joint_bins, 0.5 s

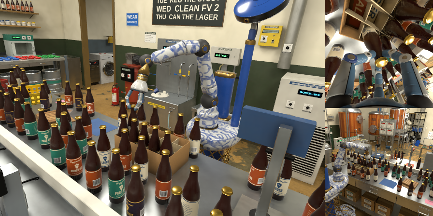R joints 27 13 -6 98 15 54 -42, 504 -230 253, 35 0 -94, 94 2 35, 22, tips 0 -17 145, 15 8 146, -20 11 146. Torso joints 585. Base. Camera 1250 480 632, -77 -54 -34, -59 80 5

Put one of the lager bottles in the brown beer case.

129 133 129 142 132 110 122 12 128 127 128 128 128 128 128 128 127 128 128 128 128
